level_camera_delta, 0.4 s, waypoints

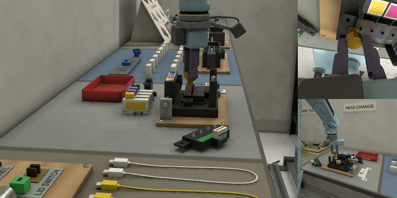R 89 189 874, 0 100 0, -29 0 96, 20. Base. Camera 1141, 0 27 96, 100 1 0

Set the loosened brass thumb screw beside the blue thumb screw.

R534481613500525499492 B500500500
